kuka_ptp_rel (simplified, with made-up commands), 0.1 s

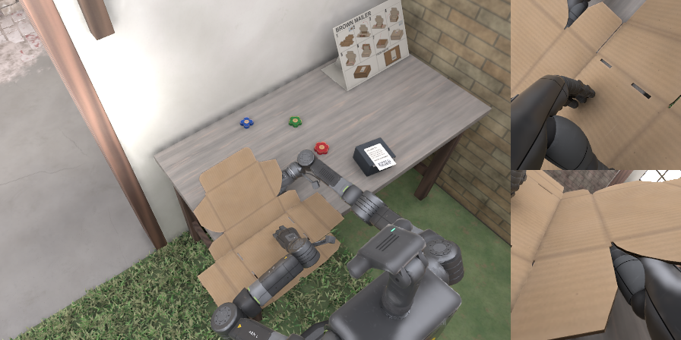R joints 65 11 -27 31 91 -77 -88, 640 -87 765, 6 42 -90, 13 89 43, 29, tips 54 104 75, 27 143 97, 4 153 102, -17 144 98, -40 121 87. L joints 60 19 -74 118 21 -94 68, 424 -23 794, 4 -1 -100, -97 24 -4, 96, tips 16 11 122, 21 -106 124, 3 -109 125, -13 -107 122, -28 -104 102. Torso joints 217. Base. Camera -36 419 2153, 49 -32 -81, -59 -81 -3

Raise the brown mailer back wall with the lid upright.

R: PTP_REL {A1 -1.73, A2 1.14, A3 0.06, A4 4.83, A5 0.06, A6 -0.88, A7 2.34}
R: GRIP(29.5)
L: GRIP(88.6)
L: SET_middle({middle_x 0.1, middle_y 1.0, middle_z 0.3})
